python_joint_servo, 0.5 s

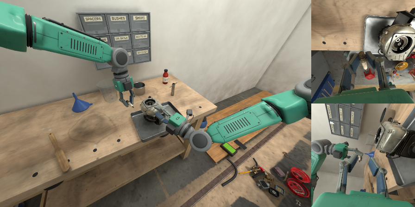R joints 92 29 52 121 -42 60 -141, 497 -4 1071, 71 71 0, 0 0 -100, 31. L joints 119 14 45 82 -44 -64 84, 552 140 1071, -10 -8 -99, 66 -75 0, 16. Torso joints 416. Base. Head 0 40. Camera 125 7 1430, 76 0 -64, 0 -100 0
right.servo_j([1.603, 0.500, 0.900, 2.117, -0.742, 1.045, -2.464])
right.gripper.move(0.031)
left.servo_j([2.085, 0.252, 0.787, 1.432, -0.770, -1.110, 1.474])
left.gripper.move(0.016)
torso.move(0.416)
base.move(0.000, 0.000, 0.000)
head.move(0.000, 0.699)

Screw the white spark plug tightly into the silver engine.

right.servo_j([1.605, 0.498, 0.900, 2.118, -0.738, 1.045, -2.465])
left.servo_j([2.059, 0.092, 0.840, 1.356, -0.731, -1.098, 1.616])
left.gripper.move(0.000)
